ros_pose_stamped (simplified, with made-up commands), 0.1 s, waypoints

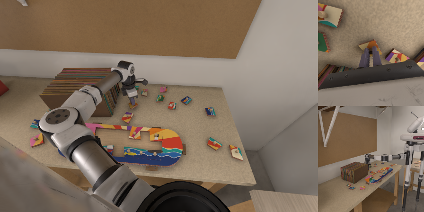R 679 408 33, 1 1 -100, -64 -77 -1, 10. Base. Head 25 47. Camera 242 34 594, 62 29 -73, 42 -91 0
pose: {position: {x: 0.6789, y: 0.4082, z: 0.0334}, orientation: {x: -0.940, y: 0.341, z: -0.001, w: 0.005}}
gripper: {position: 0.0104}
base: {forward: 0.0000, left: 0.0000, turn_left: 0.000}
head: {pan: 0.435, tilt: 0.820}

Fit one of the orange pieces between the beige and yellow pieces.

pose: {position: {x: 0.6732, y: 0.4027, z: 0.0590}, orientation: {x: -0.940, y: 0.341, z: -0.001, w: 0.005}}
gripper: {position: 0.0004}
base: {forward: 0.0002, left: 0.0001, turn_left: -0.001}
head: {pan: 0.432, tilt: 0.818}
